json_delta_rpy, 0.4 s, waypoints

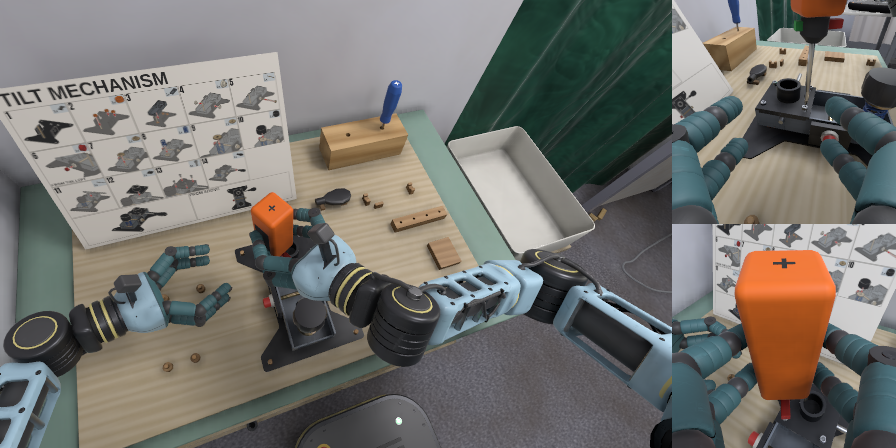R 484 139 227, 83 44 -34, 47 -88 0, 35, tips 18 -25 130, 19 26 131, -19 26 131, -19 -25 130. L 492 247 125, 24 -94 -22, -97 -25 -1, 59, tips 19 38 131, 19 -38 131, -19 -37 132, -19 38 131. Base. Camera 253 182 692, 42 -25 -87, -33 -94 11

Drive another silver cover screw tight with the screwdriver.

{"right": {"position": {"x": -0.9, "y": -0.1, "z": -13.2}, "grip": 0.19, "thumb": {"thumb_x": 0.2, "thumb_y": 21.1, "thumb_z": -7.6}, "index": {"index_x": 0.0, "index_y": -36.0, "index_z": -17.0}, "middle": {"middle_x": 0.0, "middle_y": -37.9, "middle_z": -19.5}, "ring": {"ring_x": 0.0, "ring_y": 34.2, "ring_z": -15.2}}, "left": {"position": {"x": -0.4, "y": 0.0, "z": 0.1}, "thumb": {"thumb_x": 0.0, "thumb_y": 0.2, "thumb_z": 0.0}, "index": {"index_x": 0.0, "index_y": -0.5, "index_z": 0.0}, "middle": {"middle_x": 0.0, "middle_y": -0.3, "middle_z": 0.0}, "ring": {"ring_x": 0.0, "ring_y": 0.2, "ring_z": 0.8}}, "base": {"forward": -0.1, "left": -0.1, "turn_left": 0.0}}
